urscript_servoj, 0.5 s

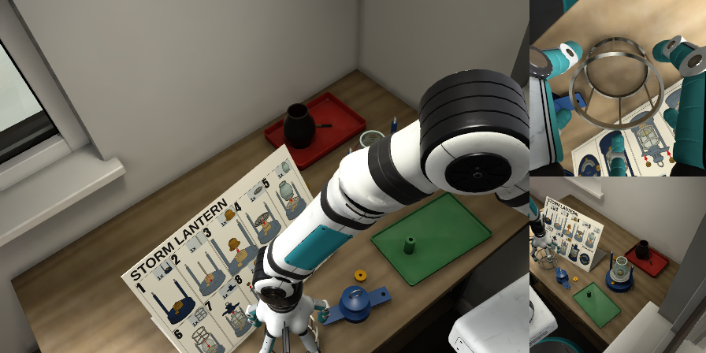R joints -52 42 109 0 29 44, 369 392 88, 0 0 -100, 99 13 0, 119, tips 0 -68 146, 64 -21 147, 40 55 147, -40 55 147, -64 -21 147. Torso joints 773. Base. Camera 8 520 1065, 58 -22 -78, -49 -86 -12
servoj([-0.9027, 0.7386, 1.8939, -0.0014, 0.5110, 0.7706])
rq_move(62)
set_thumb([0.000, -0.068, 0.146])
set_index([0.064, -0.021, 0.147])
set_middle([0.040, 0.055, 0.147])
set_ring([-0.040, 0.055, 0.147])
set_little([-0.064, -0.021, 0.147])
set_torso([0.773])
set_base([0.000, 0.000, 0.0000])

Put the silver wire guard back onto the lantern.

servoj([-0.9029, 0.7600, 1.8897, -0.0011, 0.4917, 0.7704])
rq_move(75)
set_thumb([0.000, -0.060, 0.146])
set_index([0.060, -0.019, 0.147])
set_middle([0.038, 0.051, 0.147])
set_ring([-0.037, 0.051, 0.147])
set_little([-0.059, -0.019, 0.147])
